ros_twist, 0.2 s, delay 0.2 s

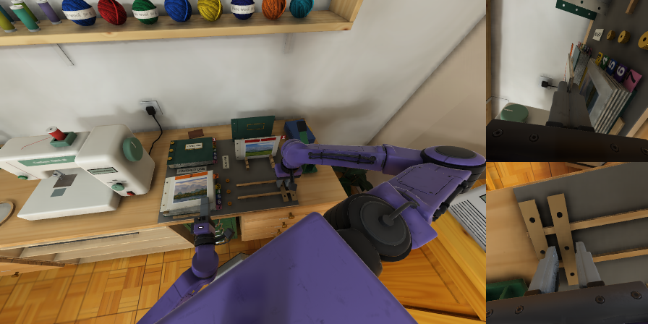R 316 -363 803, 0 0 -100, 41 91 0, 27. L 394 -42 841, 92 -40 0, -4 -9 -100, 4. Base. Head -31 54. Camera 113 -38 1425, 50 -31 -81, -52 -85 0

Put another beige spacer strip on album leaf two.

right_twist: {linear: {x: 0.000, y: 0.000, z: 0.000}, angular: {x: 0.00, y: 0.00, z: 0.00}}
right_gripper: {position: 0.027}
left_twist: {linear: {x: 0.000, y: 0.000, z: 0.000}, angular: {x: 0.00, y: 0.00, z: 0.00}}
left_gripper: {position: 0.000}
cmd_vel: {linear: {x: 0.000, y: 0.000}, angular: {z: 0.00}}
head: {pan: 0.00, tilt: 0.00}
